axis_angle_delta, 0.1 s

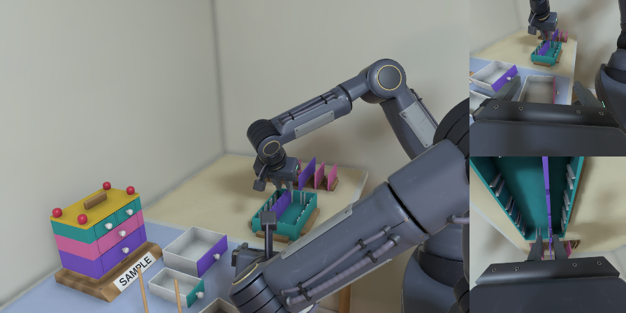R 493 -172 90, -6 -57 -82, 100 -9 0, 21. L 419 177 118, 18 -92 -35, -98 -17 -8, 110. Base. Camera 256 737 530, 36 -87 -34, -93 -37 -6

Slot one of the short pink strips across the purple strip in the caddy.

right position: -2.5 -5.3 1.2; rotation: 1.00 -0.01 0.01 0.7
left position: 0.0 -0.1 0.0; rotation: 0.75 -0.62 0.22 0.1
base: 0.0 0.0 0.0
